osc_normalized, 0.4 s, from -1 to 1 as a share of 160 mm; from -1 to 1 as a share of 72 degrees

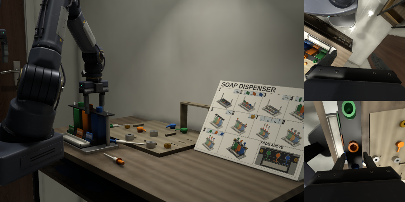R 443 -156 921, 0 0 -100, 88 -48 0, 56. L 311 231 1123, 0 0 -100, 0 100 0, 110. Base. Camera -790 -903 1192, 92 37 -16, 37 -93 0

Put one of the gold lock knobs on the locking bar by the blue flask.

[0.006, -0.022, 0.088, -0.001, 0.002, 0.033, -0.02, 0.000, 0.000, 0.000, 0.000, 0.000, 0.000, -1.00, 0.000, 0.000, 0.000]
